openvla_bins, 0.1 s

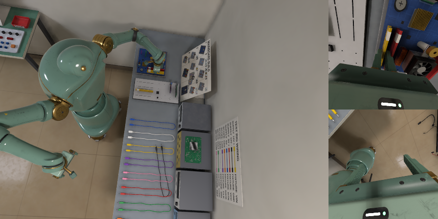R -497 286 995, -14 31 94, -41 84 -34, 110. L -67 -300 1494, -15 31 94, 7 -94 33, 11. Base. Camera 1371, 14 -31 -94

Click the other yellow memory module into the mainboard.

128 128 128 128 128 128 255 128 127 118 128 128 128 25 128 128 128
